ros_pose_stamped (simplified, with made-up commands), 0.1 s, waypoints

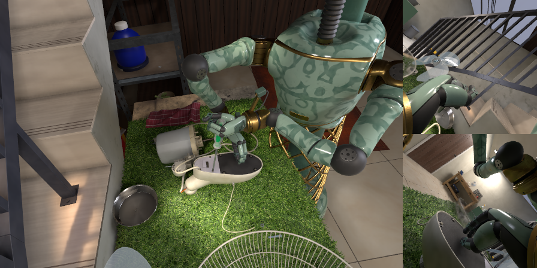R 286 -112 101, 36 35 -86, 37 79 48, 7, tips 12 30 103, 18 50 105, 4 50 105. L 358 -186 302, 23 -96 12, -97 -23 1, 0, tips 30 -57 88, 16 -32 54, 5 -32 51. Camera 730 143 740, -52 -48 -71, -60 79 -10
right_pose: {position: {x: 0.2855, y: -0.1117, z: 0.1011}, orientation: {x: 0.232, y: 0.937, z: 0.222, w: 0.139}}
right_gripper: {position: 0.0070}
right_thumb: {thumb_x: 0.0125, thumb_y: 0.0302, thumb_z: 0.1033}
right_index: {index_x: 0.0177, index_y: 0.0495, index_z: 0.1051}
right_middle: {middle_x: 0.0036, middle_y: 0.0499, middle_z: 0.1052}
left_pose: {position: {x: 0.3578, y: -0.1864, z: 0.3022}, orientation: {x: 0.524, y: -0.406, z: 0.585, w: 0.467}}
left_gripper: {position: 0.0000}
left_thumb: {thumb_x: 0.0297, thumb_y: -0.0565, thumb_z: 0.0880}
left_index: {index_x: 0.0159, index_y: -0.0317, index_z: 0.0540}
left_middle: {middle_x: 0.0046, middle_y: -0.0319, middle_z: 0.0513}

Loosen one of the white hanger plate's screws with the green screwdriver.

right_pose: {position: {x: 0.2864, y: -0.1128, z: 0.0953}, orientation: {x: 0.230, y: 0.938, z: 0.221, w: 0.138}}
right_gripper: {position: 0.0276}
right_thumb: {thumb_x: 0.0121, thumb_y: 0.0099, thumb_z: 0.1062}
right_index: {index_x: 0.0177, index_y: 0.0487, index_z: 0.1050}
right_middle: {middle_x: 0.0036, middle_y: 0.0492, middle_z: 0.1052}
left_pose: {position: {x: 0.3804, y: -0.1780, z: 0.2985}, orientation: {x: 0.614, y: -0.235, z: 0.666, w: 0.352}}
left_thumb: {thumb_x: 0.0281, thumb_y: -0.0612, thumb_z: 0.0849}
left_index: {index_x: 0.0163, index_y: -0.0349, index_z: 0.0498}
left_middle: {middle_x: 0.0046, middle_y: -0.0340, middle_z: 0.0471}
